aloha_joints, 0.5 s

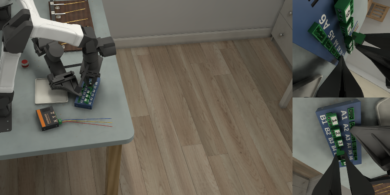R joints 6 17 97 60 77 -63, 407 -261 63, 7 24 -97, -94 35 2, 14. L joints 65 48 87 -17 85 -88, 363 -277 36, 30 -83 -46, 23 -41 88, 0. Camera 279 -1362 1248, 21 63 -75, 97 -22 9
[1.133, 0.839, 1.511, -0.297, 1.490, -1.539, 0.00, 0.107, 0.291, 1.701, 1.048, 1.337, -1.091, 0.19]

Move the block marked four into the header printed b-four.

[1.133, 0.839, 1.508, -0.294, 1.488, -1.539, 0.00, 0.113, 0.296, 1.721, 1.022, 1.337, -1.085, 0.05]
